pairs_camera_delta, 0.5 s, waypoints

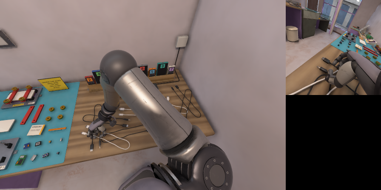R -226 219 590, 6 91 41, -97 14 -18, 7, tips 14 25 90, 15 54 91, 5 37 63, -9 34 56. Base. Head -35 52. Camera 1483, 0 -61 -79

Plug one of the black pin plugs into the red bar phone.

position x=+6 y=+34 z=+11 rotation rx=+0.2 ry=-0.8 rz=-1.1 grip=+1 thumb thumb_x=+0 thumb_y=+0 thumb_z=+0 index index_x=+0 index_y=+0 index_z=+0 middle middle_x=+1 middle_y=+0 middle_z=+0 ring ring_x=+0 ring_y=+0 ring_z=+0 | base forward=+0 left=+0 turn_left=+0.0 | head pan=+0.1 tilt=+0.0
